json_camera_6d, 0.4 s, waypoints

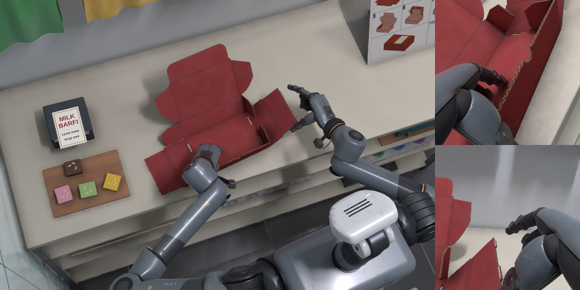R 223 -111 1851, -66 -4 75, 1 -100 -4, 75, tips 15 -17 120, 29 105 123, 6 44 75, -13 40 67. L -16 66 1858, -1 41 91, -17 90 -41, 74, tips 18 13 122, 30 -111 121, 6 -44 75, -13 -40 67. Base. Camera 1779, 6 -34 -94
{"right": {"position": [0.223, -0.111, 1.851], "rotation": [-0.748, 0.013, -0.663, 0.014, -0.999, -0.036], "gripper": 0.075, "thumb": [0.015, -0.017, 0.120], "index": [0.029, 0.105, 0.123], "middle": [0.006, 0.044, 0.075], "ring": [-0.013, 0.040, 0.067]}, "left": {"position": [-0.016, 0.066, 1.858], "rotation": [0.986, 0.155, -0.059, -0.166, 0.897, -0.410], "gripper": 0.074, "thumb": [0.018, 0.013, 0.122], "index": [0.030, -0.111, 0.121], "middle": [0.006, -0.044, 0.075], "ring": [-0.013, -0.040, 0.067]}, "base": [0.000, 0.000, 0.000]}

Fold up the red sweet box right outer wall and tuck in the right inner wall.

{"right": {"position": [0.194, -0.127, 1.868], "rotation": [-0.653, -0.077, -0.753, -0.098, -0.978, 0.184], "gripper": 0.067, "thumb": [0.018, -0.008, 0.123], "index": [0.029, 0.105, 0.123], "middle": [0.006, 0.044, 0.074], "ring": [-0.013, 0.040, 0.067]}, "left": {"position": [-0.019, 0.077, 1.873], "rotation": [0.985, 0.158, -0.066, -0.170, 0.857, -0.487], "gripper": 0.059, "thumb": [0.016, 0.013, 0.123], "index": [0.028, -0.088, 0.128], "middle": [0.006, -0.044, 0.075], "ring": [-0.013, -0.040, 0.067]}, "base": [0.000, 0.000, 0.000]}
